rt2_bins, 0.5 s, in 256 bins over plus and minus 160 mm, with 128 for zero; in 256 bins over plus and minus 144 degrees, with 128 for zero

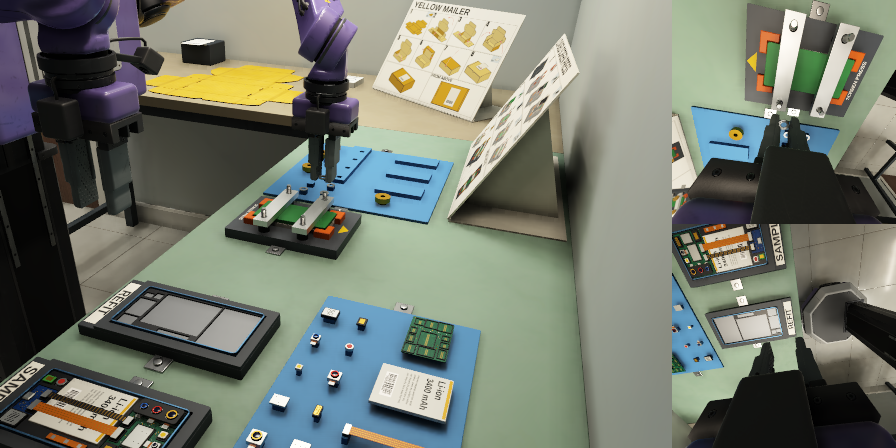R 381 -268 156, 0 0 -100, -100 0 0, 33. L 510 88 74, -1 1 -100, -100 1 1, 15. Base. Camera 785 -702 411, -27 85 -46, 95 32 4

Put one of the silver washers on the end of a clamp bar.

0 128 128 128 128 128 128 165 132 121 126 128 128 128 255 128 128 128
